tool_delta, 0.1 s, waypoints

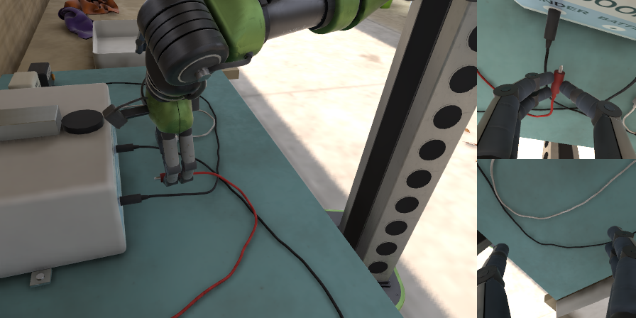R -141 276 805, -3 100 -2, -98 -2 19, 126, tips 0 -75 146, 12 74 147, -12 74 147. L -82 334 425, 0 100 0, -45 0 89, 7, tips 0 12 145, 12 -11 146, -12 -13 147. Base. Camera 412, 3 58 81, 100 -6 0

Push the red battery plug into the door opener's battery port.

R500500501500500500500 L505534502500500494493t500487494i500511495m500513495 B500500500
